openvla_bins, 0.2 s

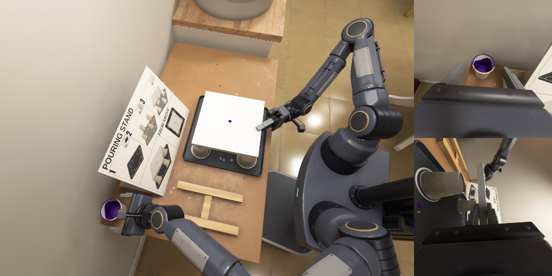R 205 -33 784, -86 47 -22, 1 -42 -91, 17. L -288 243 652, -82 13 56, 14 -90 41, 92. Base. Camera 838, 2 -41 -91

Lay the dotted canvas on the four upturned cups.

131 124 141 129 128 129 24 126 131 139 128 128 128 213 128 128 128
